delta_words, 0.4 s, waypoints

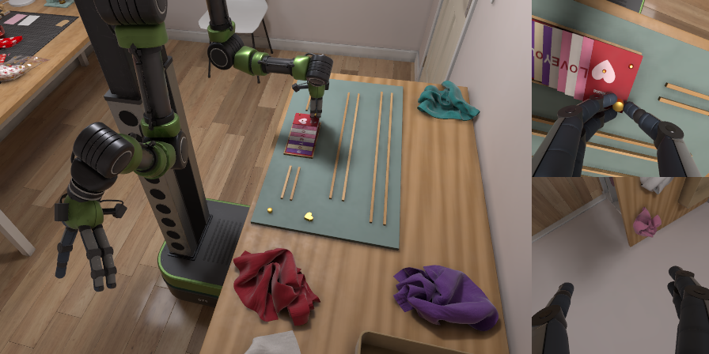R -358 630 339, -2 65 -76, 83 -41 -37, 126, tips 0 -75 146, 12 74 147, -12 74 147. L 146 910 1137, 0 100 0, 3 0 100, 8, tips 0 13 146, 12 -13 147, -12 -11 148. Base. Camera 985, -3 74 67, 100 4 0

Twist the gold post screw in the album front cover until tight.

R right 1 L down 1 near 1 cw 9 close 8t500492496i500508498m500507497 B500500500
